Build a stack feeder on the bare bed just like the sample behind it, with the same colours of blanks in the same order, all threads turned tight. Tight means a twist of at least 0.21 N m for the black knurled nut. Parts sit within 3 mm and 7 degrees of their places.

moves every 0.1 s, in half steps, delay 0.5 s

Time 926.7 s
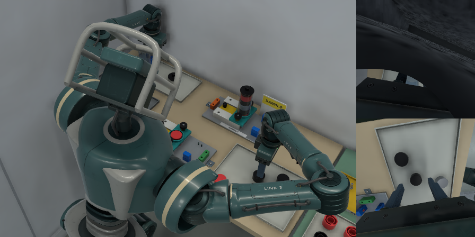C547 R574779465500600500450500413063e592707393 L479787614500600500589500455032e436719554

hold
hold
L500500500500500500494
hold
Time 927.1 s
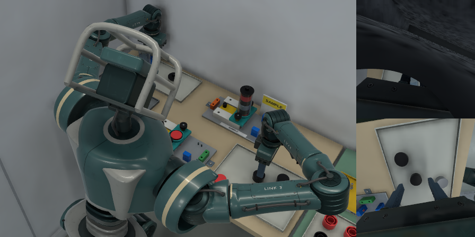C547 R574779465500600500450500413063e592707393 L479787614500600500589500454016e436720554

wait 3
L500486500
L500468500
L500436500
L502412499
L504392494500504500500
L508392485498508501500
L517404458498524501500e480450492
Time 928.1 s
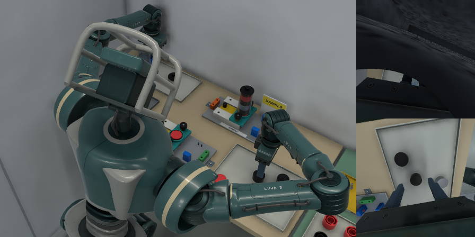C547 R574779465500600500450500413063e592707393 L480785614500600500589500455015e435718554

L530424430498540501500
L539448401500550500500
L548470383498554501500
L552490374497554499500
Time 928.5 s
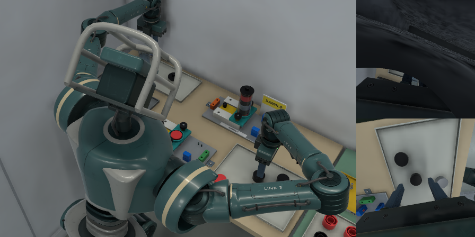C547 R574779465500600500450500413063e592707393 L480767613500600500588500453015e434710554

L554502374497552499500e487492495
L554512374497550499500e496494497
L553518372498548501500e511492499
L553524372497548499500
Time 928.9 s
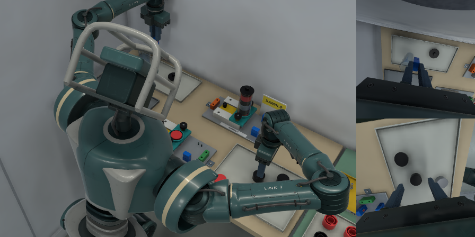C547 R574779465500600500450500413063e592707393 L485753600500600500575500433015e428704552

L553528372497548499500
L552532374497546499500
L550534375498546501500
L551538377497548499500e569496500
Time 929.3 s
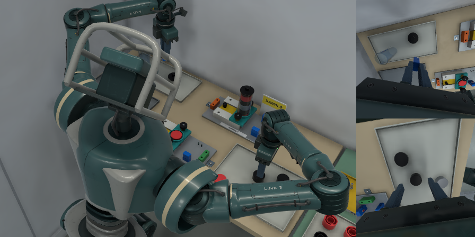C547 R574779465500600500450500413063e592707393 L496753571500600501541501409015e425702551

L550540378497548499500e578496495
L550544378497548499500e587500491
L549548381497548499500
L544550390497548499500
